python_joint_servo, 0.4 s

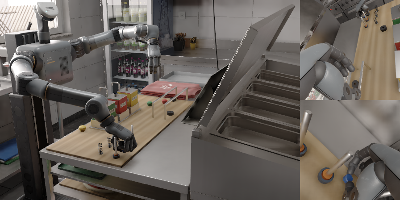R joints 64 59 -69 62 83 -42 9, 754 -376 25, 0 0 -100, 99 16 0, 5, tips 17 30 107, 25 59 109, 6 44 68, -13 41 61. L joints 86 74 -67 97 112 -63 -14, 624 174 239, -2 0 -100, -57 82 1, 36, tips 17 -21 124, 26 -73 124, 6 -73 124, -13 -40 67. Torso joints 633. Base. Camera 1389 -1451 649, -41 86 -31, 90 43 -2
right.servo_j([1.126, 1.023, -1.207, 1.075, 1.450, -0.738, 0.157])
right.gripper.move(0.005)
right.move_thumb(0.017, 0.030, 0.107)
right.move_index(0.025, 0.059, 0.109)
right.move_middle(0.006, 0.044, 0.068)
right.move_ring(-0.013, 0.041, 0.061)
left.servo_j([1.500, 1.289, -1.173, 1.691, 1.958, -1.095, -0.243])
left.gripper.move(0.036)
left.move_thumb(0.017, -0.021, 0.124)
left.move_index(0.026, -0.073, 0.124)
left.move_middle(0.006, -0.073, 0.124)
left.move_ring(-0.013, -0.040, 0.067)
torso.move(0.633)
base.move(0.000, 0.000, 0.000)

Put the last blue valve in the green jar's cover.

right.servo_j([1.194, 1.119, -1.148, 1.191, 1.472, -0.870, 0.160])
right.gripper.move(0.001)
right.move_thumb(0.018, 0.033, 0.107)
right.move_index(0.025, 0.057, 0.108)
left.move_index(0.026, -0.073, 0.125)
left.move_middle(0.006, -0.073, 0.125)
